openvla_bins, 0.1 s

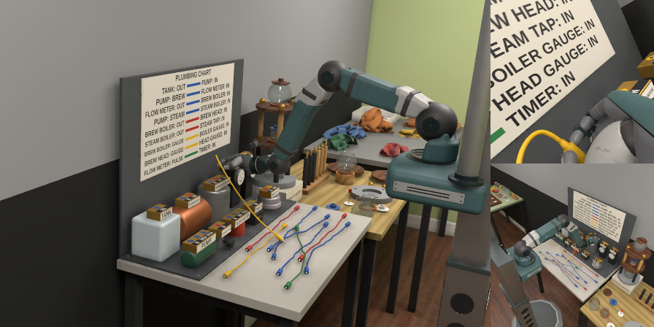R -100 12 2090, -96 27 -2, -9 -26 96, 1, tips 18 36 106, 19 58 108, 6 45 63. Base. Camera 777, 6 -96 -27

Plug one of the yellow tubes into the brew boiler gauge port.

128 128 128 128 128 128 1 127 125 130 128 131 130 128 128 127 128 128 128
